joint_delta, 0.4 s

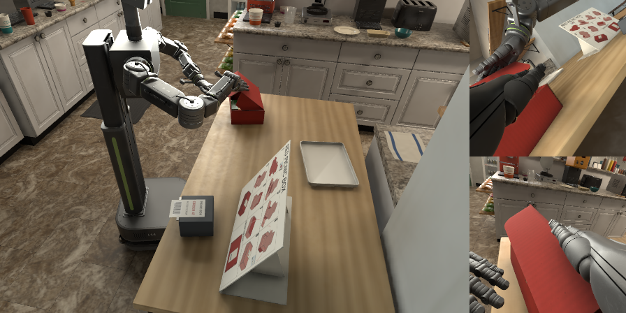R joints 78 49 -82 111 95 -40 24, 474 -29 1021, -26 45 -85, 75 65 11, 25, tips 47 87 62, 22 121 81, 4 129 86, -15 122 82, -33 103 71. L joints 37 57 -72 141 7 -32 55, 364 17 946, 24 -49 -84, -58 62 -53, 24, tips 47 -87 62, 22 -121 81, 4 -126 89, -15 -122 81, -33 -101 75. Torso joints 734. Base. Camera 340 -1421 1757, 9 77 -63, 100 -9 3

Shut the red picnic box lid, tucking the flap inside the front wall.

R507518481574379522652500t500501499i500500500m500500500r501500500l500500500 L586558452488609601436501t500500500i500500500m500497496r500500500l499498497 B500500500
